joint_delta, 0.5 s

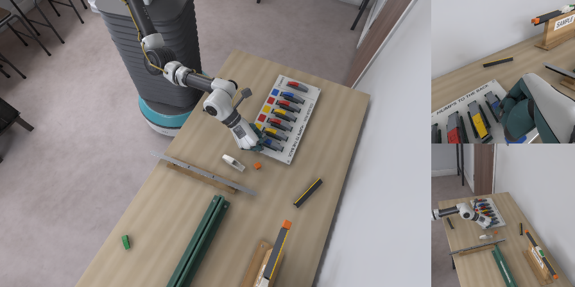R joints 40 36 63 27 -44 62, 663 -554 39, 62 34 -71, 48 -88 1, 0, tips 21 43 81, 19 38 120, 7 44 74, -10 40 66, -22 38 60. Torso joints 241. Base. Camera 638 -985 825, -16 42 -89, 96 29 -4

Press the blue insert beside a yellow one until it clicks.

R490490569460441546500t501501500i497518506m500500500r500500500l500500500 B500500500
